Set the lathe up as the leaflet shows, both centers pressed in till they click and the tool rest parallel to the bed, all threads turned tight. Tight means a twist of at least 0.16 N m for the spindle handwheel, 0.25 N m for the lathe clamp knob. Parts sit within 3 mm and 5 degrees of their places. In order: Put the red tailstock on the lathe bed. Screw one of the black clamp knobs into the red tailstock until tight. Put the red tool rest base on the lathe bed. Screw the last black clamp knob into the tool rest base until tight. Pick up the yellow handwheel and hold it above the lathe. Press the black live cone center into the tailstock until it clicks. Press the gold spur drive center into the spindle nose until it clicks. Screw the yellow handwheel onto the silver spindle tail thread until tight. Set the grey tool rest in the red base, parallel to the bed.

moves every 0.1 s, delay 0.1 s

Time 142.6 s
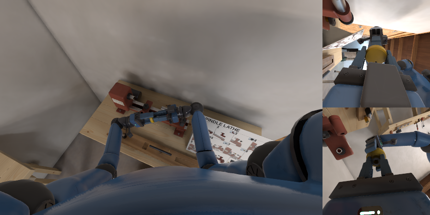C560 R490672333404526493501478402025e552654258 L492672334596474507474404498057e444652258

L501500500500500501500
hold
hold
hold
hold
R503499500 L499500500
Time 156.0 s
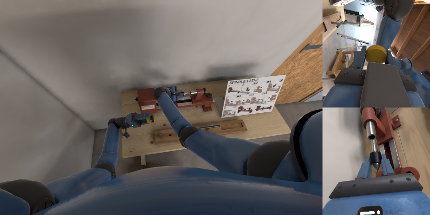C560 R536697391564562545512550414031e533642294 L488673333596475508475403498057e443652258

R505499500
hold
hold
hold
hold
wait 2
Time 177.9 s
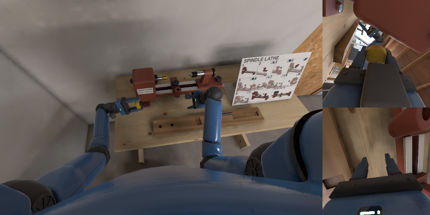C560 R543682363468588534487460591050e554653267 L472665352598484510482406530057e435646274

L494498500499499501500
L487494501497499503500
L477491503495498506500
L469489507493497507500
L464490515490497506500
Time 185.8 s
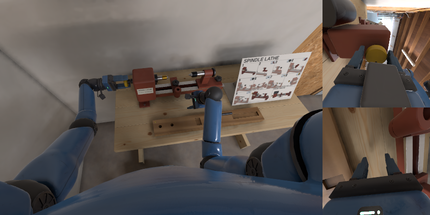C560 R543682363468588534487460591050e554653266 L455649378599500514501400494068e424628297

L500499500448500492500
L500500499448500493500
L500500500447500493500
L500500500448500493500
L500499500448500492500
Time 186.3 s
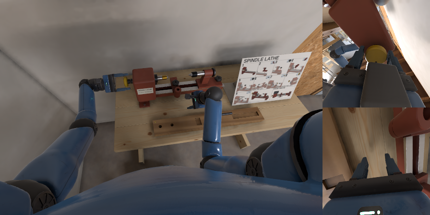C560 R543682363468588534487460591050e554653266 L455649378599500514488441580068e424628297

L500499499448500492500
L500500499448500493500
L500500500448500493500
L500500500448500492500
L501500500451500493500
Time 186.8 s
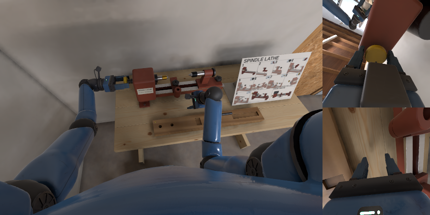C560 R543682363468588534487460591050e554653266 L455649378599500514486536592068e424629297

L500499500470500496500
L500499500490500499500
hold
L500500499500500500500
hold
L500500500500500500460
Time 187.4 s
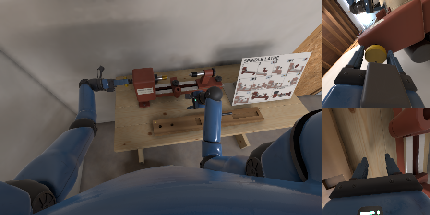C560 R543682363468588534487460591050e554653266 L455649378599500514490574566068e424629297

L500500500500500500460
L500499500500500500460
hold
L500500500500500500460
L500500500500500500490
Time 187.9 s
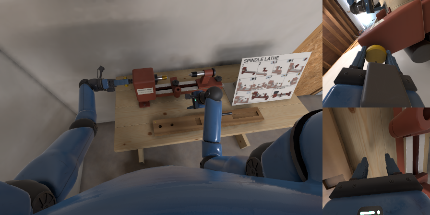C560 R543682363468588534487460591050e554653267 L455649378599500514490575566056e424629297

L500500500504500500490
L500500500522500503490
L500500500542500506500
L500500500550500507500
L500500500552500507500
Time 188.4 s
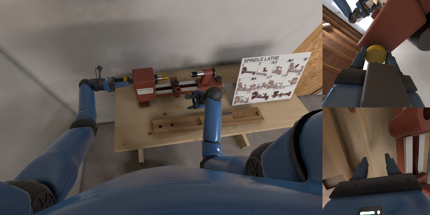C560 R543682363468588534487460591050e554653267 L455649378599500514487540591056e424629297

L500500500552500507500
L500500500552500507500
L500500500552500507500
L500500500552500507500
L500500500552500507500
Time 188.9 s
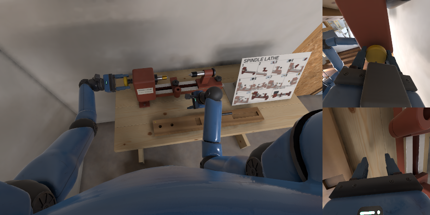C560 R543682363468588534487460591050e554653267 L455649378599500515488445582056e424629297

L500500500552500507500
L500500500552500507500
L500500500552500507500
L500500500553500507500
L500500500553501507500
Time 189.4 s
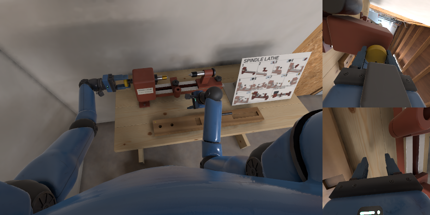C560 R543682363468588534487460591050e554653267 L455649379599500515501400499056e424629297

L500500499552501507500
L500500499552500507500
L500500499552501507500
L500500500552501507500
L500500500552501507500
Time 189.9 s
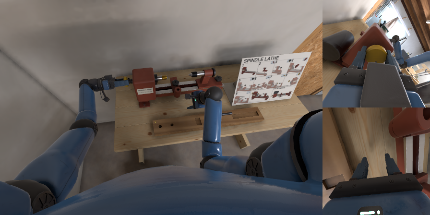C560 R543682363468588534487460591050e554653267 L455649379599500515513447416056e424629297

L500501500552501507500
L500501500552501507500
L500501500552501507500
L500501500552500507500
L500501500552500508500
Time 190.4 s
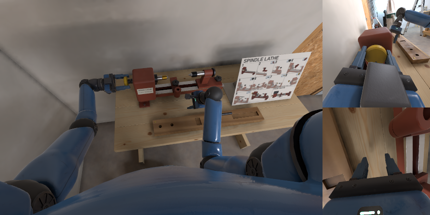C560 R543682363468588534487460591050e554653267 L455649379599500515513543411056e424629298

L500501500552500508500
L500501500548500507500
L500501500530500504500
hold
hold
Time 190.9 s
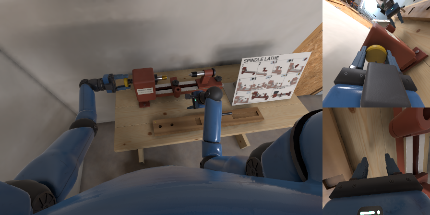C560 R543682363468588534487460591050e554653267 L455649379599500514505594465056e424629298

L500500500500500500500
hold
hold
L500500500500500500512
hold
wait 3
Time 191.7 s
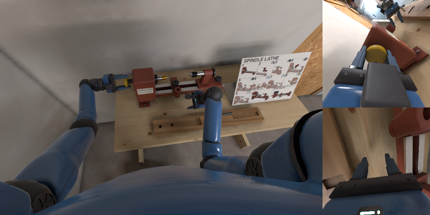C560 R543682363468588534487460591050e554653267 L455649378599500514505594466060e424629297

L500500500
L500500500496500500500
L500499500478500497500
L500499500458500494500
L500500500449500493500
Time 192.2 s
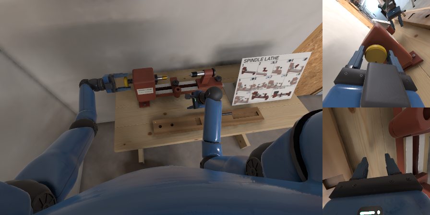C560 R543682363468588534487460591050e554653267 L455649378599500515508583445068e424629297

L500500500448500493500
L500500500448500492500
L500500499448500492500
L500499499448500493500
L500499500448501493500
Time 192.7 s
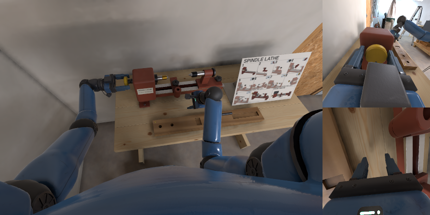C560 R543682363468588534487460591050e554653266 L455649378599500515515498401068e424629297

L500500500448500492500
L500500500448500492500
L500500500448500493500
L500499500448500493500
L500499499448500492500
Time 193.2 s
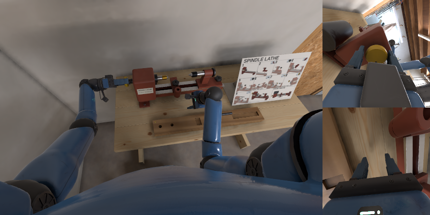C560 R543682363468588534487460591050e554653266 L455649379599500515508415448068e424629297

L500500499448500492500
L500500500448501493500
L500500500448501493500
L500499500448500492500
L500500500448500492500
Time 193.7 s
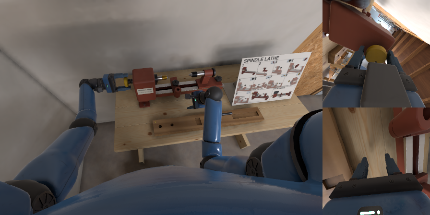C560 R543682363468588534487460591050e554653266 L455649378599500514494410543068e424628298

L500499500448500493500
L500499499448500493500
L501500499448500493500
L500500500448500493500
L500500500448500493500
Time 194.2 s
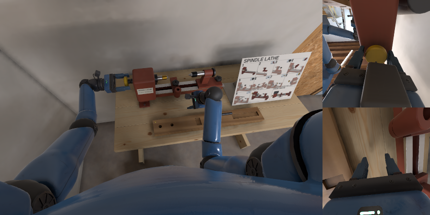C560 R543682363468588534487460591050e554653267 L455649378599500514486487598068e424629297

L500500500448500492500
L500499500448500492500
L500499500451500493500
L500500500470500496500
L500500499490500499500
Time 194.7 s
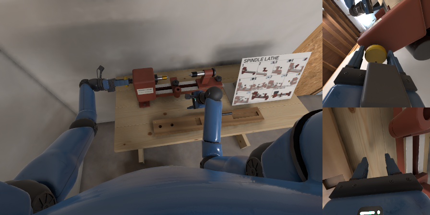C560 R543682363468588534487460591050e554653266 L455649378599500514490572568068e424628297

hold
L500500500500500500500
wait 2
L500499500500500500460
L500499500500500500460
L500500499500500500460
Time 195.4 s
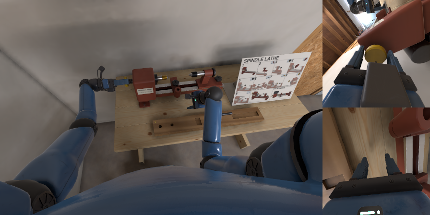C560 R543682363468588534487460591050e554653266 L455649379599500514491575565068e424628297

hold
hold
L500500500500500500460
L500500501504500501490
L500500501522500503490
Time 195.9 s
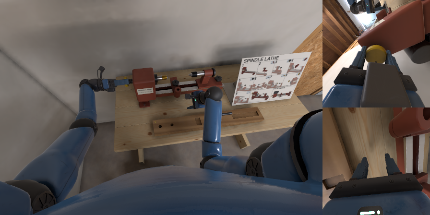C560 R543682363468588534487460591050e554653267 L455649378599500514491575566056e424629297

L500500500541500506490
L500500500551500507500
L500500500553500507500
L500499500552500507500
L500499500552500507500
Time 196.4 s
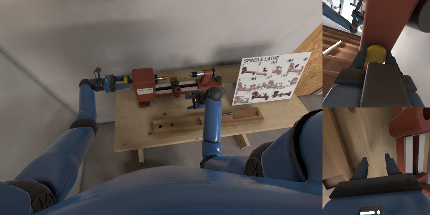C560 R543682363468588534487460591050e554653267 L455649378599500514486502599056e424629297

L500499500552500507500
L500499500553500507500
L500499500553500507500
L500500499552500507500
L500500499552500507500
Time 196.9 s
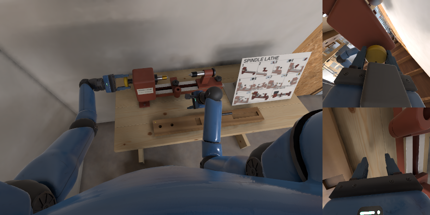C560 R543682363468588534487460591050e554653266 L455649379599501514492417555056e424629297

L500500499552500507500
L500500499552500507500
L500500499552501507500
L500500499553501507500
L500500499552501507500
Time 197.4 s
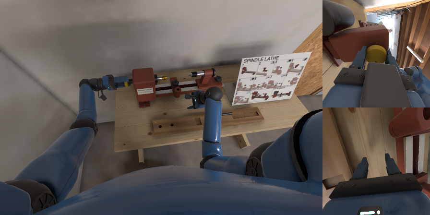C560 R543682363468588534487460591050e554653267 L455649379599501515506408461056e424629297

L500501499552501507500
L500501499552501507500
L500501499552501507500
L500501499552501507500
L500501499552501507500
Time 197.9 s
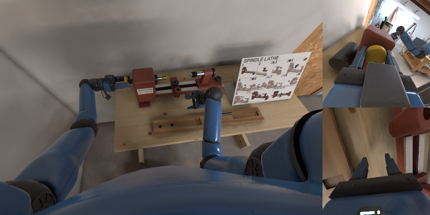C560 R543682363468588534487460591050e554653267 L455649379599500515515484402056e424629297

L500501500552501507500
L500501500552501507500
L500501500552501508500
L500501500552501508500
L500501500548500507500
